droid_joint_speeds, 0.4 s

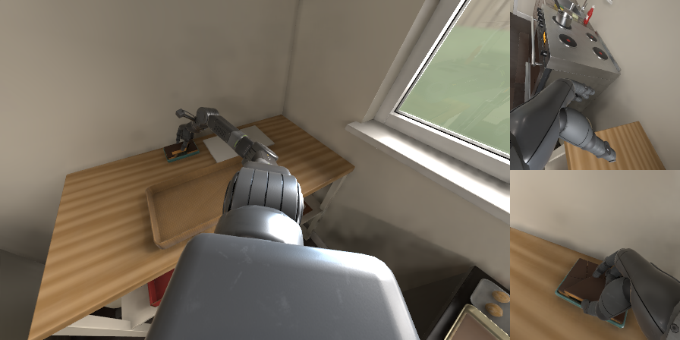R joints 6 58 26 65 72 -57 15, 442 -682 60, 38 40 -83, 71 -70 0, 27, tips 15 18 124, 15 75 125, 7 45 63, -10 42 56, -22 42 51. L joints 51 27 -40 140 20 -93 126, 441 32 301, 46 -81 -36, -84 -53 12, 96, tips 15 12 123, 21 -106 124, 4 -106 125, -13 -107 122, -28 -104 102. Torso joints 314. Base. Head -82 45. Camera 15 -84 557, 8 -70 -71, -99 -14 3

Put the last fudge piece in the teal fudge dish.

[0.00, -0.01, -0.01, 0.00, -0.01, 0.01, 0.00, 0.87, 0.002, 0.001, 0.002, 0.000, 0.000, 0.000, 0.000, 0.000, 0.000, -0.001, 0.003, -0.002, 0.000, 0.000, 0.000, 0.00, 0.00, 0.00, 0.00, 0.00, 0.00, 0.00, 0.00, 0.000, 0.000, 0.000, 0.000, 0.000, 0.000, 0.000, 0.000, 0.000, 0.000, 0.000, 0.000, 0.000, 0.000, 0.000, 0.000, 0.000, 0.000, 0.000, 0.00, 0.00]
